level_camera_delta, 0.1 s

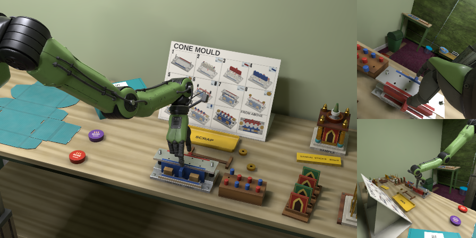R 30 1095 1354, 18 98 -5, -29 0 -96, 44, tips 15 6 125, 15 87 125, 6 43 74, -10 40 65. Base. Camera 1180, 0 57 82, 100 -1 0

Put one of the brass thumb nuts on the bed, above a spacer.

R500493500497506502501t500500500i500500500m500500501r500500500 B500500500
